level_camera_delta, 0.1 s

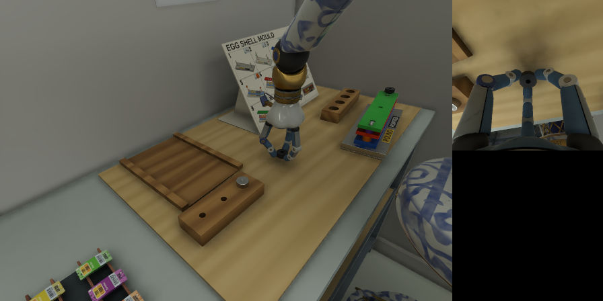R 130 382 557, 0 100 0, 100 0 -4, 26, tips 0 -20 146, 19 11 146, -18 10 146. Base. Camera 425, -3 55 83, 100 5 0

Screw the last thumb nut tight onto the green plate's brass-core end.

R531482506500485500485t500507498i492495497m509495497 B500500500
